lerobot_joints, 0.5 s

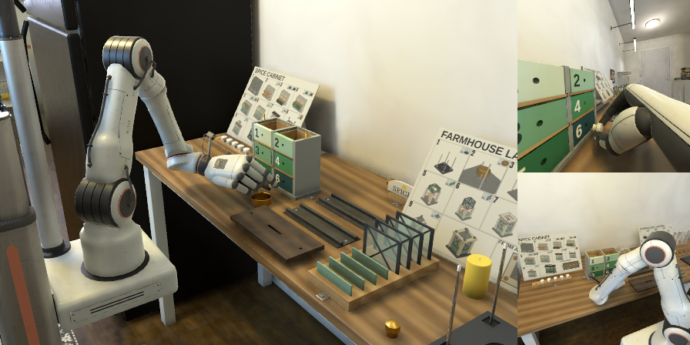R joints -39 22 131 -114 98 163, 568 53 40, 73 -32 -60, 2 -87 50, 6, tips 22 48 176, 22 86 178, 10 64 89, -14 61 80, -31 59 72. Torso joints 363. Base. Camera -218 -1162 694, 48 78 -39, 85 -53 -2
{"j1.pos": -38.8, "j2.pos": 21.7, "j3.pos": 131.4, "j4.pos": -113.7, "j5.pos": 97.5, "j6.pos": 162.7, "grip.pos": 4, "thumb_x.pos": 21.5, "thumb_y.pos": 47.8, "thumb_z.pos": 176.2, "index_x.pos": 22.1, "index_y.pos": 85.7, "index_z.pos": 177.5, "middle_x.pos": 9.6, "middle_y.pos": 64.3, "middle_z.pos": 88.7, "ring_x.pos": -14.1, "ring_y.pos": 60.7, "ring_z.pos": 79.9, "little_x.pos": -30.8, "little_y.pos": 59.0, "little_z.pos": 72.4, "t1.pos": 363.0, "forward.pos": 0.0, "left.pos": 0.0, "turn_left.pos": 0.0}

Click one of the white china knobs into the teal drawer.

{"j1.pos": -38.0, "j2.pos": 23.0, "j3.pos": 128.6, "j4.pos": -113.2, "j5.pos": 98.2, "j6.pos": 160.8, "grip.pos": 0, "thumb_x.pos": 23.3, "thumb_y.pos": 63.6, "thumb_z.pos": 171.4, "index_x.pos": 24.1, "index_y.pos": 70.8, "index_z.pos": 172.5, "middle_x.pos": 9.5, "middle_y.pos": 64.3, "middle_z.pos": 88.6, "ring_x.pos": -14.8, "ring_y.pos": 60.5, "ring_z.pos": 80.1, "little_x.pos": -30.3, "little_y.pos": 59.0, "little_z.pos": 72.4, "t1.pos": 363.1, "forward.pos": -0.1, "left.pos": 0.2, "turn_left.pos": 0.0}
